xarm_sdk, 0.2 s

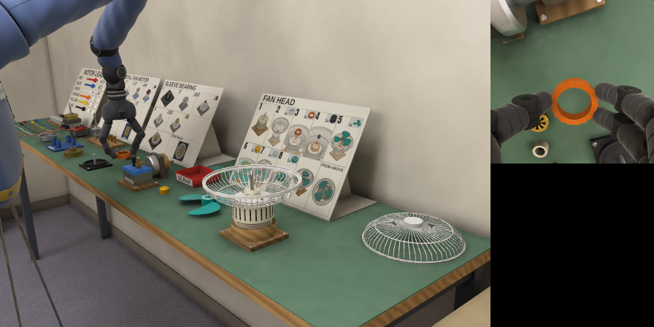R 471 303 78, 0 0 -100, -100 6 0, 44, tips 0 -33 176, 15 33 178, -15 34 178. Base. Camera 279 -1352 490, 34 90 -28, 93 -37 -4
arm.set_servo_cartesian([470.9, 303.2, 77.9, -179.8, -0.1, -93.5])
arm.set_gripper_position(247)
arm.move_thumb(0.0, -33.1, 176.1)
arm.move_index(15.2, 33.3, 177.8)
arm.move_middle(-15.2, 34.0, 177.6)
base.move(0.0, 0.0, 0.0)

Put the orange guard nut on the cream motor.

arm.set_servo_cartesian([478.7, 272.8, 105.4, -179.9, -0.2, -90.5])
arm.set_gripper_position(164)
arm.move_thumb(0.0, -15.9, 171.0)
arm.move_index(15.2, 18.8, 174.1)
arm.move_middle(-15.2, 20.4, 174.4)
